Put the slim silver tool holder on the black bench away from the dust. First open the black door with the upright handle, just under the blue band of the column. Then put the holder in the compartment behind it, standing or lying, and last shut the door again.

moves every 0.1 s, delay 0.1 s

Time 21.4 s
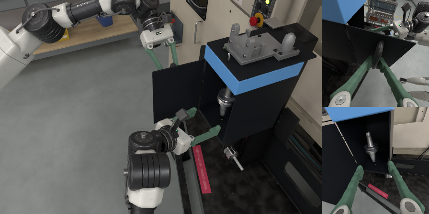C549 R537670379567538564569499428080e486689275 L514657418535560428410499456015e409628455

R503509448492491508500e499468436
R502508455493492507500e495471443
R502506466495494506500e494478458
R502504478497496504500e495485474
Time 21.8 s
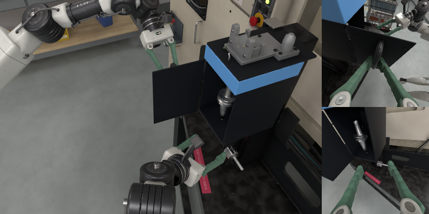C549 R538673359555551566577500436080e485678252 L514657418535560428410499456015e409628455

R502502490
R502501498499499501500
hold
hold
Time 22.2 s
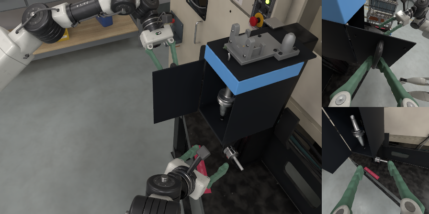C549 R538674355552553567579501438080e484676249 L514657418535560428410499456015e409628455

R501501500
hold
R502502500
R503502500
hold
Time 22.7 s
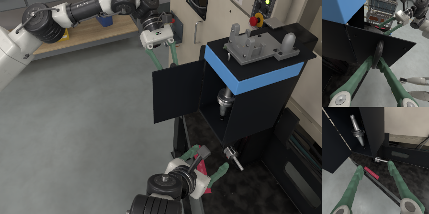C549 R538674355552553567579500438080e484676249 L514657418535560428410499456015e409628455

hold
L504501498500497500500
L504501495500494500500
L505501491500491500500
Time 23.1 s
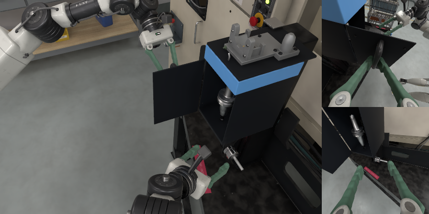C549 R538674355552553567579500438080e484676249 L514657417538560430412499452015e408629458

L506502488500490500500
L507502485500487500500
L509502482500485500500
L511502482500484500500
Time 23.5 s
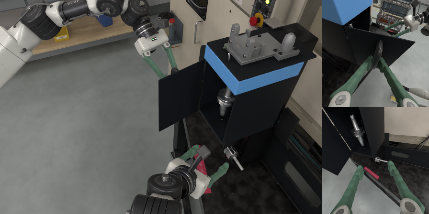C549 R538674355552553567579500438080e484676249 L515656411552560439424500435015e403632467

L512502483500484500500
L514501483500483500500
L516501484499483500500
L517501485499484500500
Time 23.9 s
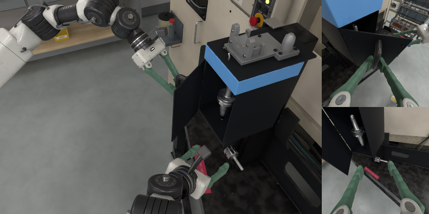C549 R538674355552553567579500438080e484676249 L520656403566560455443500418015e404633466

L518501487499484500500
L519501489500484500500
L519501490500484500500
L520501492500483500500
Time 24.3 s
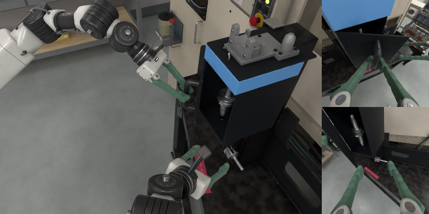C549 R538674355552553567579500438080e484676249 L527656398575560473466500406015e409630457

L521502493500484500500
L521502495500484500500
L520502497499485500500
L517501498500487500500
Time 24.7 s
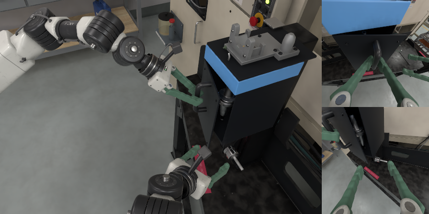C549 R538674355552553567579501438080e484676249 L535656395580560493491500400015e415627442

L514501499500490500500
L511501499500494500500
L507501500500496500500
L503501500
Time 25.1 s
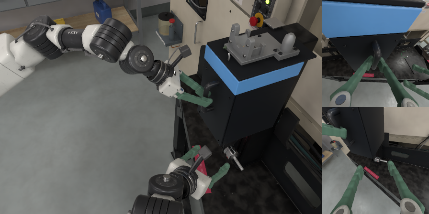C549 R539674355552553567579501438080e484676249 L540656395580561502503500400015e418626431

hold
hold
L502501499
L501501500
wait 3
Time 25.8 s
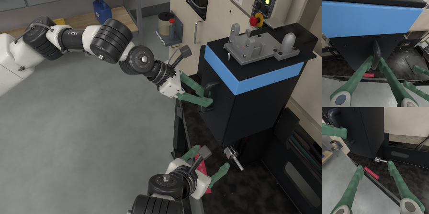C549 R539674355552553567579501438080e484676249 L540656395580560503503500400015e418626431

L500500500
hold
hold
hold
L500500500500500500527
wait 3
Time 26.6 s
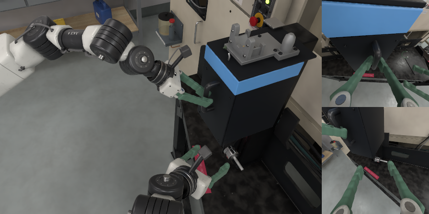C549 R539674355552553567579501438080e484676249 L540656395580560503503500400027e418626431

hold
hold
L500500500500500500505
L495499500500501500500
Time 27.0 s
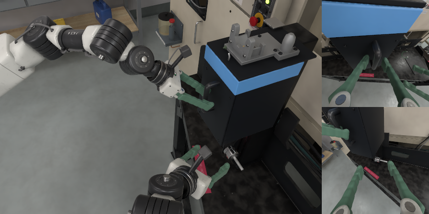C549 R539674355552553567579501438080e484676249 L540656395580560503503500400047e418626431

L486497500500502500510
L473493501499504500500
L461490503499506500512
L455488504500506500500
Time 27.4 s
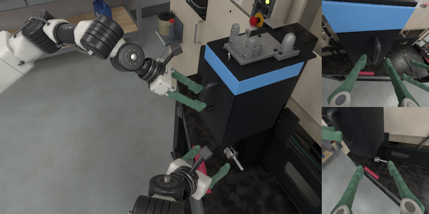C549 R539674354552553567579501438080e484676249 L529654396580560498498500400064e413624443

L455488503500506500506
L463491501500506501500
L474494500500505501500
L485497500
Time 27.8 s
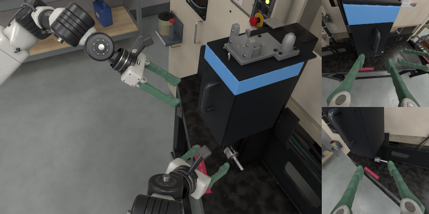C549 R539674355552553567579501438080e484676249 L513650397580559492490500401070e405622455

hold
hold
hold
hold
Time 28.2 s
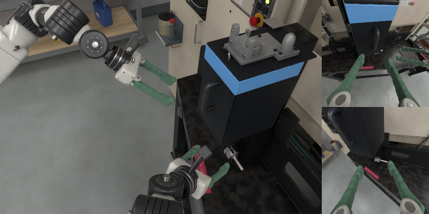C549 R539674355552553567579501438080e484676249 L512649397580560491489500401070e405622456

hold
hold
hold
hold
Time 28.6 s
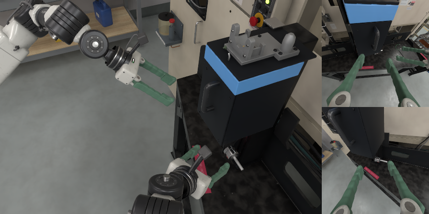C549 R539674355552553567579501438080e484676249 L512649397580560491489500401070e405622456

hold
hold
hold
hold
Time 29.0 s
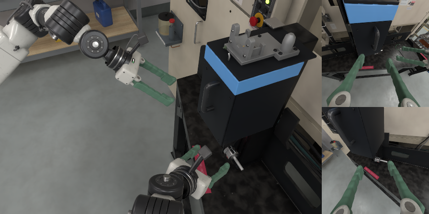C549 R539674355552553567579501438080e484676249 L512649397580560491489500401070e405622456

done
